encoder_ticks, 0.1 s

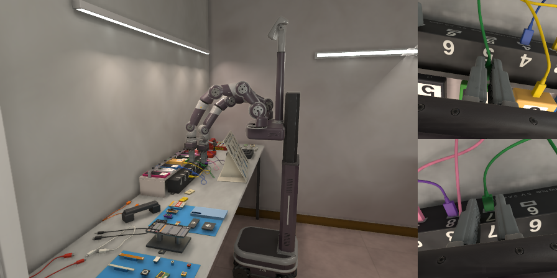R joints -42 65 21 56 0 38 41, 433 149 881, 0 0 -100, -2 100 0, 24. L joints 11 36 48 66 1 30 -11, 473 272 921, 0 -1 -100, -2 100 -1, 10. Torso joints 828. Base. Camera -171 1866 1408, 31 -93 -20, -95 -31 -1
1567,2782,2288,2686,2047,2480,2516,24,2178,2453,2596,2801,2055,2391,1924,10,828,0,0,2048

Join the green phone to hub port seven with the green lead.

1568,2699,2293,2739,2047,2507,2515,24,2178,2452,2596,2802,2055,2390,1925,0,828,0,0,2048
